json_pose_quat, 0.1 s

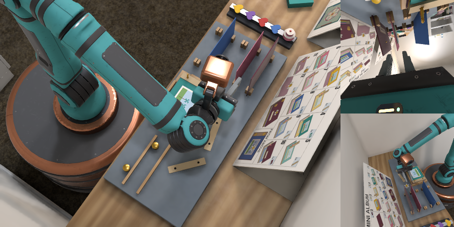R 614 -58 147, 40 88 -27, -91 41 -2, 29. Base. Camera 584 -568 1140, -11 36 -93, 98 17 -5
{"arm": {"position": [0.614, -0.058, 0.147], "rotation": [0.510, -0.438, 0.667, 0.322], "gripper": 0.029}, "base": [0.000, 0.000, 0.000]}

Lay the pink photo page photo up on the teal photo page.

{"arm": {"position": [0.621, -0.039, 0.137]}}
